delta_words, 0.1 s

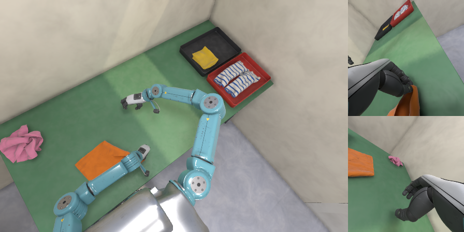R -105 987 463, -21 98 0, -98 -21 0, 41, tips 15 19 124, 21 74 125, 4 74 125. L -26 1101 223, -4 99 -10, -42 -10 -90, 0, tips 13 -40 124, 22 -50 126, 4 -46 125. Base. Camera 1939, 12 91 39, 99 -13 0

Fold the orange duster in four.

R right 0 open 1t500501500m500500500 L right 0 tipaway 0t502493497i499504498m500499499 B500500500
